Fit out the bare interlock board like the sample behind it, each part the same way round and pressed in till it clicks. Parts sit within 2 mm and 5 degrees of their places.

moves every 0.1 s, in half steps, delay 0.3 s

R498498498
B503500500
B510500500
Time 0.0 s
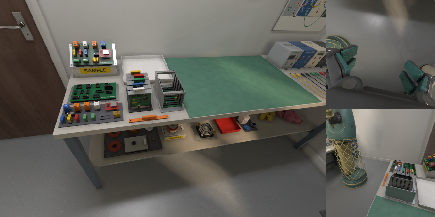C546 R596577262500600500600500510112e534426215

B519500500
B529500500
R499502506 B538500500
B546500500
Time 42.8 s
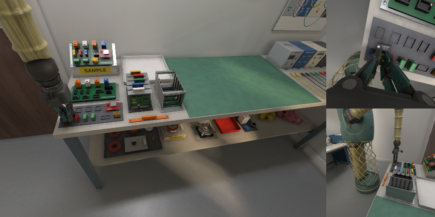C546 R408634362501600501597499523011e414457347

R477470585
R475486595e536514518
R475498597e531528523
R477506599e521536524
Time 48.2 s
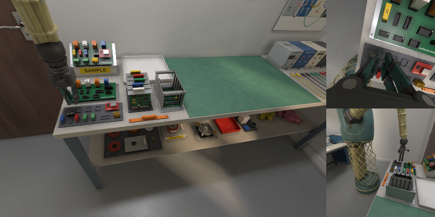C546 R410628376499600501597500523016e424454349

R514510466
R504506485
hold
R500500500
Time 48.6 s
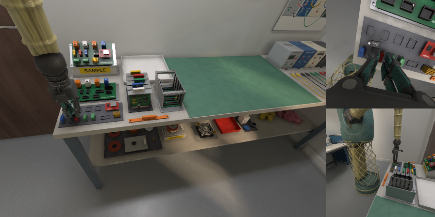C546 R415630363500600500597500523016e422454348

hold
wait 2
R500508500
R500516500
R500522500
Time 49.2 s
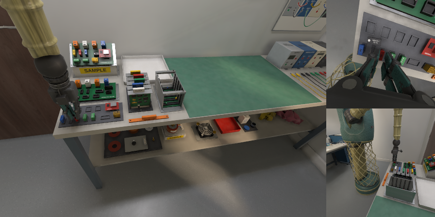C546 R416631362500600500597500523016e422454348

R500522502
R500518500
R500510500
hold
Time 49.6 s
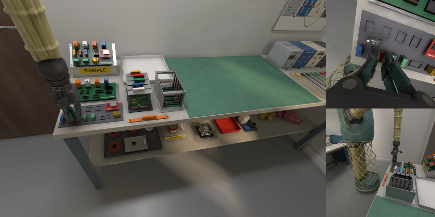C546 R416634362500600500597500523016e422457349

R500500500
R500500500500500498484
hold
hold
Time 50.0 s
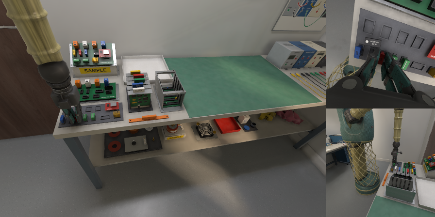C546 R416636363500600500597500523016e421459350

hold
hold
hold
hold
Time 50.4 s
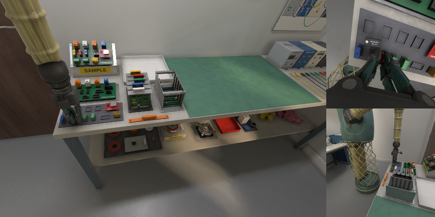C546 R416637363501600500597499523011e420459350

R498486500
R497472508
R492464535
R483464562
R476470589500500502500
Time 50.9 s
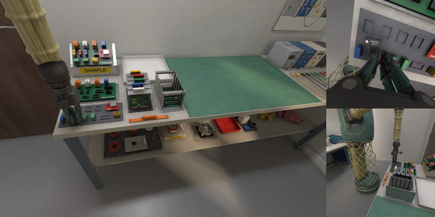C546 R416636363501600500597499523011e420458350

R473480604
R474490610
R472494608
R473498598
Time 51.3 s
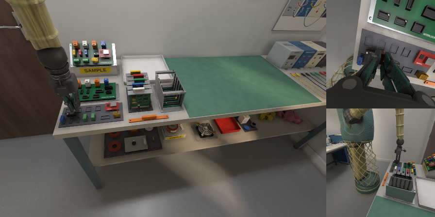C546 R412628375500600500597500523011e425454349

R477504583
R486506558
R492506533
R496502515
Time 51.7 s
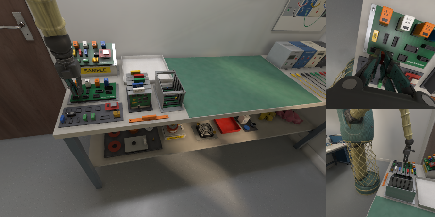C546 R407626398500600499597500523011e429460353

R498500504500498500500
hold
hold
hold
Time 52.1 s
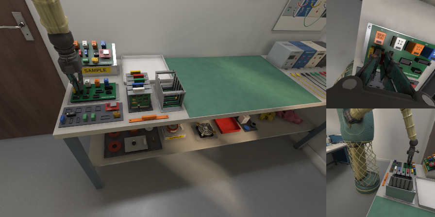C546 R405628407500600500597500523011e430464354

hold
hold
R502506500
R502514500500502500500
R502516500
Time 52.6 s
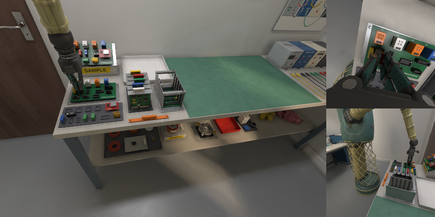C546 R405628407500600500597500523011e430464355

R500514500
R500516500502500500500e505512506
R500522500e505518507
R498532500e499526508
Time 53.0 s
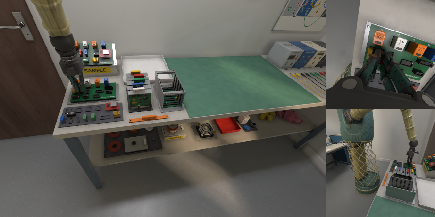C546 R405630407500600499597500523011e430466355

R498544500e495538511
R498548500e495536509
R500544500e497532508
R500532500e499522506
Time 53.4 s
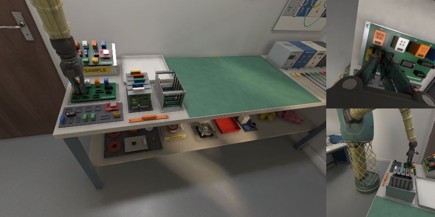C546 R405633407500600501597500522011e430469356

R500518500e500508502
R500504500e502500500
R500494500e502494498
R500492500e502496500
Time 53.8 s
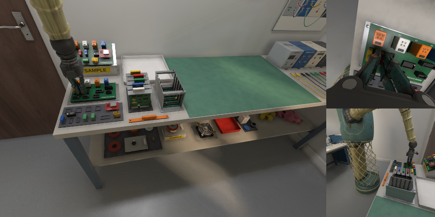C546 R405633407500600501597500522011e430469356

Re502496500
hold
hold
R500492500500500500510
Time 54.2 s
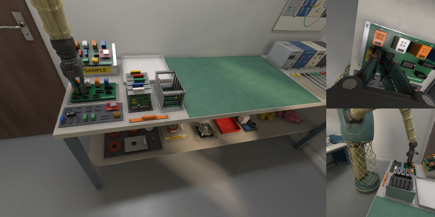C546 R405633407500600500597500523011e430469356

R500492500500500500506
hold
hold
hold
hold
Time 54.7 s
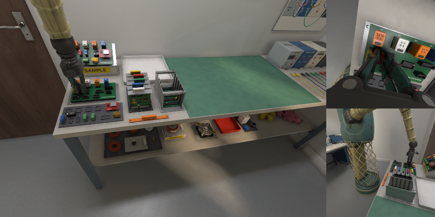C546 R405632407500600500597500523018e430468356

hold
hold
R500490500
R500478496
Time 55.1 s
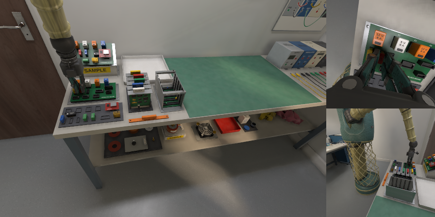C546 R405632407500600500597500523017e430468356

R498470480
R497470458
R494478432
R492490410
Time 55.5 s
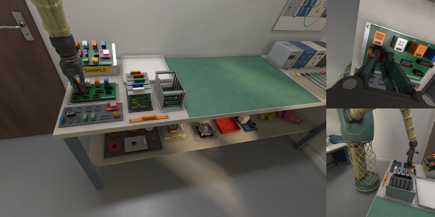C546 R405630407500600500597500523017e431466355

R491502398
R493506398
R493512398
R493516406498500498500
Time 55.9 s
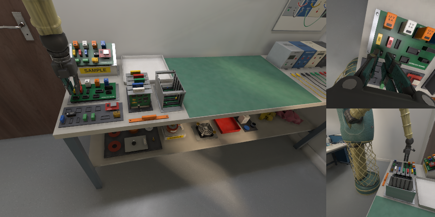C546 R404625393500600501597500523017e426457351

R495518416
R494516432
R497514452
R497510472
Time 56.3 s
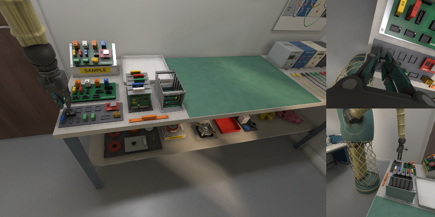C546 R402628372500600500597500523017e416453346

R499506488
R500502496
hold
hold
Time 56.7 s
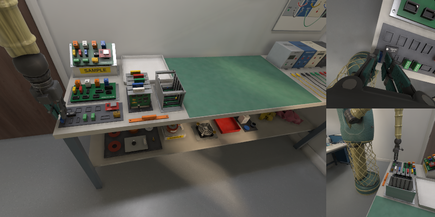C546 R401631361500600500597500523017e410454344

hold
R500506500
R498514500
R498516498
R500514498
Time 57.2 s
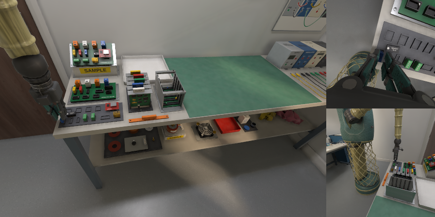C546 R401631360500600500597500523017e410455344

R500510500
R500506500
R500504500
R500502500502500500483
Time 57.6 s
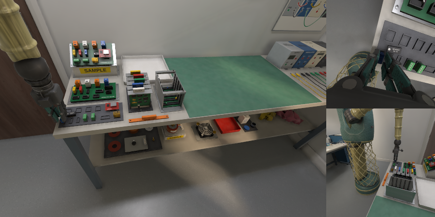C546 R401634360500600500597500523017e409457345

hold
hold
hold
hold
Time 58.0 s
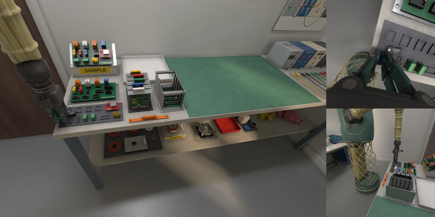C546 R401635360500600500597500523016e408458346

hold
R500488500
R500474504
R504456522
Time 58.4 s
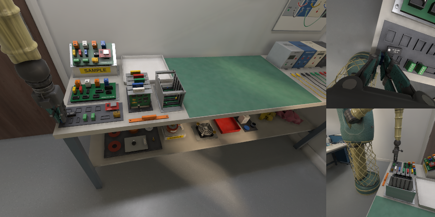C546 R401635360501600501597499523011e408458345

R509448543
R516456571
R521472592
R522488604
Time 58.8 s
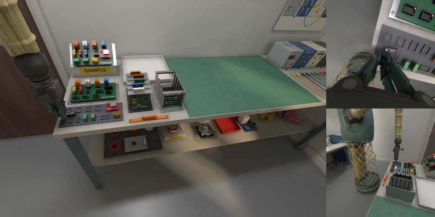C546 R402628363501600501597499523011e410454344

R522498604500500502500
R522504604
R524508602
R520514590
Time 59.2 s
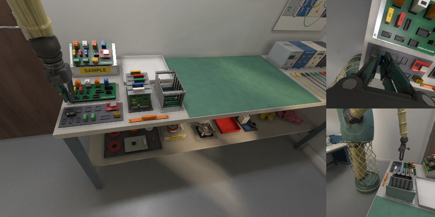C546 R406623383500600500597500523011e422451347

R514514575
R510512551
R505510530
hold
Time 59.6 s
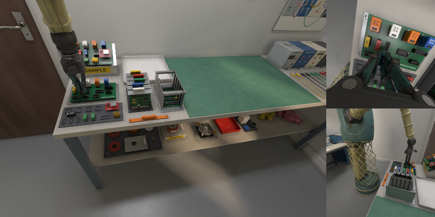C546 R411625404500600500597500523011e433460353

R500502502
hold
hold
hold
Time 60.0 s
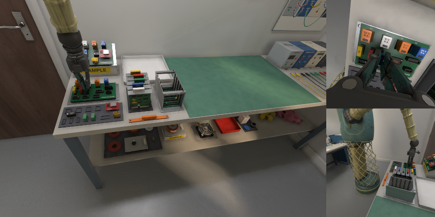C546 R412627410500600500597500523011e436464356

R500502500
R500506500
R500510500
R498512500e505512506
R498516500
R500522500
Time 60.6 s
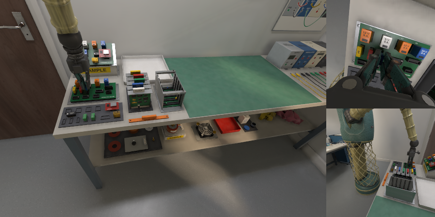C546 R412628410500600500597500523011e435466356

R500532500
R500544500
R500548500
R500544500
